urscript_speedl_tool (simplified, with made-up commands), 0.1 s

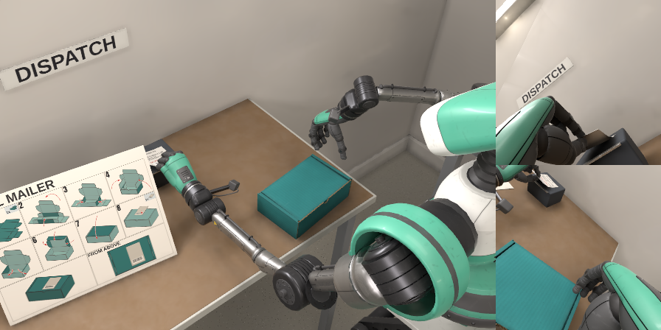R 221 973 1087, 7 99 -15, -72 16 68, 69, tips 15 -11 123, 21 71 126, 4 74 126, -12 72 121, -28 74 109. L -210 1024 1085, -55 47 70, 30 88 -36, 0, tips 15 -41 123, 17 -51 125, 6 -44 68, -10 -40 61, -21 -40 55. Base. Camera 1137, 1 69 72, 100 -1 0

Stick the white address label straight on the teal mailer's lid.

right: speedl(in_tool([0.000, 0.000, 0.000, 0.00, 0.00, 0.00]), a=5)
right: rq_move(74)
right: set_thumb([0.000, 0.000, 0.000])
right: set_index([0.000, 0.000, 0.000])
right: set_middle([0.000, 0.000, 0.000])
right: set_ring([0.000, 0.000, 0.000])
right: set_little([0.000, 0.000, 0.000])
left: speedl(in_tool([0.002, -0.073, -0.011, -0.03, 0.09, -0.17]), a=5)
left: rq_move(255)
left: set_thumb([0.000, 0.000, 0.000])
left: set_index([0.000, 0.000, 0.000])
left: set_middle([0.000, 0.000, 0.000])
left: set_ring([0.001, -0.008, -0.013])
left: set_little([0.002, 0.003, -0.010])
set_base([0.000, 0.000, 0.00])
